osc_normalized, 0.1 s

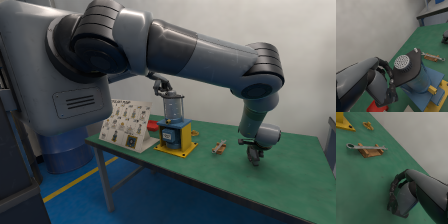R 625 -385 3, 0 0 -100, 93 37 0, 1, tips 17 34 107, 25 57 110, 6 45 63, -14 42 56. L 569 77 307, 1 0 -100, -96 28 -1, 9, tips 17 -29 107, 25 -64 109, 6 -44 75, -13 -40 67. Base. Camera -95 -498 456, 74 61 -27, 62 -78 -8

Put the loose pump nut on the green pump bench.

[0.000, 0.001, -0.009, 0.000, 0.000, 0.000, 0.99, 0.000, 0.000, 0.000, 0.000, 0.000, 0.000, 0.000, 0.000, 0.000, 0.000, 0.000, 0.000, 0.000, 0.000, 0.000, 0.000, 0.000, 0.000, 0.82, 0.000, 0.000, 0.000, 0.000, 0.000, 0.000, 0.000, 0.000, 0.000, 0.000, 0.000, 0.000, 0.000, 0.000, 0.000]
